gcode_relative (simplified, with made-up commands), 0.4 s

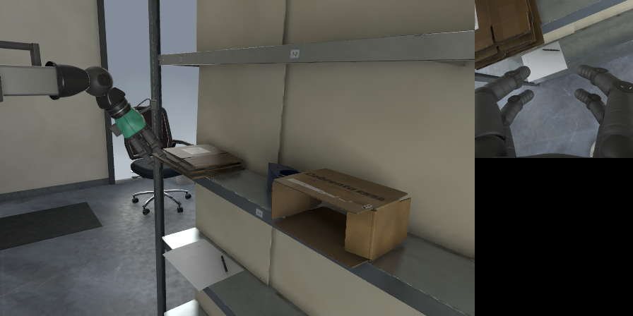R 681 -411 1021, 43 -41 -80, -84 -50 -20, 59, tips 18 -38 147, 18 37 146, -18 37 146, -18 -37 146. Camera -156 -768 1242, 96 13 -25, 15 -99 4

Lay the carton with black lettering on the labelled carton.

G91 G1 X-57.9 Y-74.0 Z18.1 A-6.6 B-3.4 C-3.5 S59.6
